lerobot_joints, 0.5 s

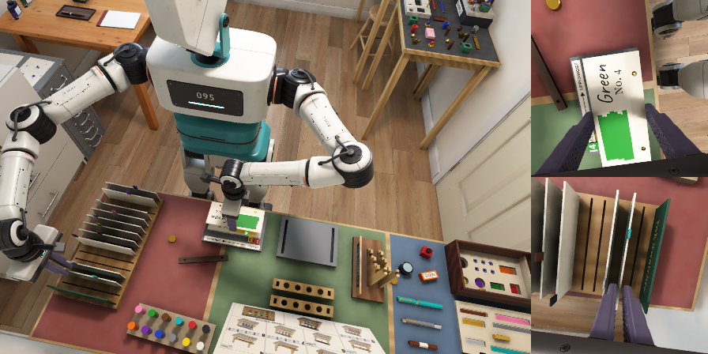R joints 83 40 -85 62 -95 87 -66, 584 -329 106, 0 0 -100, 100 -4 0, 10. L joints 102 32 -117 127 -94 68 3, 324 111 84, 0 0 -100, -100 1 0, 79. Torso joints 385. Base. Camera 743 226 1032, -53 -4 -85, -16 99 5
{"right_j1.pos": 82.5, "right_j2.pos": 39.8, "right_j3.pos": -84.9, "right_j4.pos": 62.1, "right_j5.pos": -95.1, "right_j6.pos": 87.5, "right_j7.pos": -65.5, "right_grip.pos": 8, "left_j1.pos": 102.2, "left_j2.pos": 31.8, "left_j3.pos": -116.8, "left_j4.pos": 126.7, "left_j5.pos": -93.9, "left_j6.pos": 67.6, "left_j7.pos": 3.0, "left_grip.pos": 62, "t1.pos": 385.4, "forward.pos": 0.0, "left.pos": 0.0, "turn_left.pos": 0.0}

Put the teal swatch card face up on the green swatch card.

{"right_j1.pos": 79.8, "right_j2.pos": 39.3, "right_j3.pos": -85.5, "right_j4.pos": 60.9, "right_j5.pos": -95.8, "right_j6.pos": 84.4, "right_j7.pos": -66.1, "right_grip.pos": 8, "left_j1.pos": 100.9, "left_j2.pos": 31.4, "left_j3.pos": -117.7, "left_j4.pos": 126.2, "left_j5.pos": -95.7, "left_j6.pos": 66.8, "left_j7.pos": 3.4, "left_grip.pos": 54, "t1.pos": 385.4, "forward.pos": 0.0, "left.pos": 0.0, "turn_left.pos": 0.0}
